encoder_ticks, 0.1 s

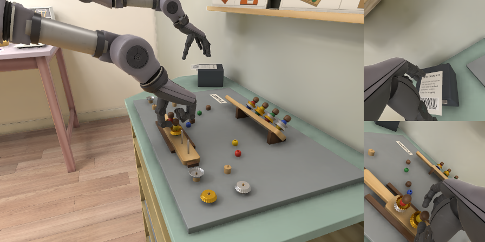R joints -25 30 95 29 -33 1, 333 -442 56, 0 0 -100, 100 4 0, 17, tips 16 24 109, 23 68 110, 5 44 73, -11 40 65, -27 38 59. L joints 31 -18 51 155 48 -165, 622 -25 130, 0 0 -100, -100 0 0, 96, tips 15 12 123, 26 -105 124, 5 -106 125, -16 -106 122, -40 -102 103. Torso joints 649. Base. Camera 97 -961 351, 39 81 -45, 90 -44 -2
1769,2395,3133,2373,1670,2059,17,16,24,109,23,68,110,5,44,73,-11,40,65,-27,38,59,2400,1844,2632,3817,2590,172,96,15,12,123,26,-105,124,5,-106,125,-16,-106,122,-40,-102,103,649,0,0,2048

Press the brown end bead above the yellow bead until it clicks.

1753,2379,3151,2347,1674,2071,17,16,24,109,23,69,110,5,44,74,-12,40,65,-27,38,60,2400,1844,2631,3817,2590,173,96,15,12,123,26,-105,124,5,-106,125,-16,-106,122,-40,-102,103,649,0,0,2048
